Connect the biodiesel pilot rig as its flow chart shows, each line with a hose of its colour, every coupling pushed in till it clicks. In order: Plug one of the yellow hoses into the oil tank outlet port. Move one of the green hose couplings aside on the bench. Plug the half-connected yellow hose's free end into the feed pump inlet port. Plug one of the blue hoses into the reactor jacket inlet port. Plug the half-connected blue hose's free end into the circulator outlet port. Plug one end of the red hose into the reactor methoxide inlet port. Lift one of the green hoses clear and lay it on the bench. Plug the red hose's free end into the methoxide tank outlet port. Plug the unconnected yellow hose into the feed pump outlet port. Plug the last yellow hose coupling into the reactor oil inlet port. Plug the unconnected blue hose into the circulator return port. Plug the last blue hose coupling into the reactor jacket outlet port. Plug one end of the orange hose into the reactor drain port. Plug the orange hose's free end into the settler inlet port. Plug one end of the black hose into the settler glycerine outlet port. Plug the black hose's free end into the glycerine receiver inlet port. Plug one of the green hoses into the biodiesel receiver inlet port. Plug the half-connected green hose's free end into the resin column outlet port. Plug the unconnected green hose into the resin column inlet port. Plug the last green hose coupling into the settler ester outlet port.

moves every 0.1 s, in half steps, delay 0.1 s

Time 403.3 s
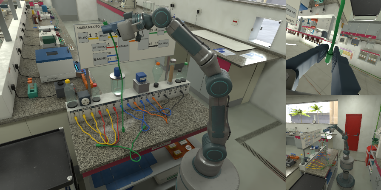C533 R460552453405527515484500401015e590598427

hold
hold
hold
hold
hold
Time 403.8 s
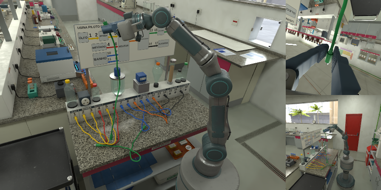C533 R460552453405527515484500401015e590598427

hold
hold
hold
hold
hold
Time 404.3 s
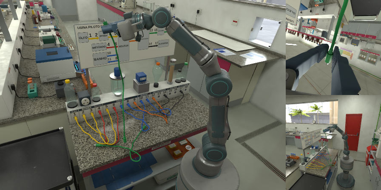C533 R460552453405527515484500401015e590598427

hold
hold
hold
hold
hold
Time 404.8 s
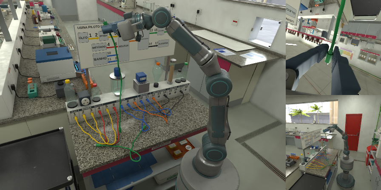C533 R460552453405527515484500401015e590598427

hold
hold
hold
hold
hold
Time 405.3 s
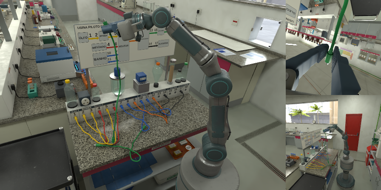C533 R460552453405527515484500401015e590598427

hold
hold
hold
hold
hold
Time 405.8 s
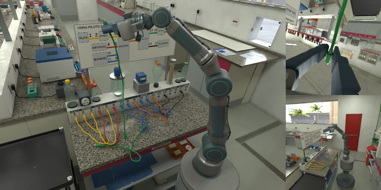C533 R460552453405527515484500401015e590598427

hold
hold
hold
hold
hold
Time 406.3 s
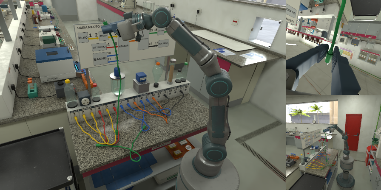C533 R460552453405527515484500401015e590598427

hold
hold
hold
hold
hold
